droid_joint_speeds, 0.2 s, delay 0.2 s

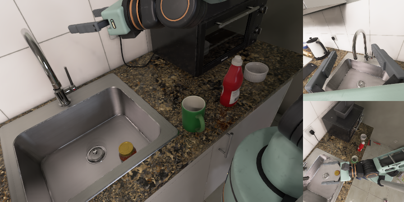R joints -74 -15 -43 135 17 -28 156, 504 222 642, 89 43 -16, 43 -90 0, 80. Torso joints 304. Camera 48 394 801, 60 -41 -68, -65 -75 -11

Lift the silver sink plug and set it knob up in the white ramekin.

[-0.54, 0.17, -0.69, 0.01, -0.60, -0.04, 0.54, 0.59, 0.001]
